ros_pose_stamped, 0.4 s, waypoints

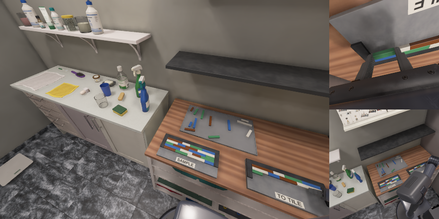R 436 -407 868, 47 1 -88, -3 100 0, 48. Base. Camera 16 185 1535, 67 29 -68, 40 -92 0
pose: {position: {x: 0.4357, y: -0.4070, z: 0.8682}, orientation: {x: -0.013, y: 0.970, z: 0.002, w: 0.241}}
gripper: {position: 0.0482}
base: {forward: 0.0000, left: 0.0000, turn_left: 0.000}

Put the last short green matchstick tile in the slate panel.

pose: {position: {x: 0.4364, y: -0.4052, z: 0.8676}, orientation: {x: -0.012, y: 0.970, z: 0.002, w: 0.242}}
gripper: {position: 0.0384}
base: {forward: 0.0000, left: -0.0001, turn_left: 0.000}
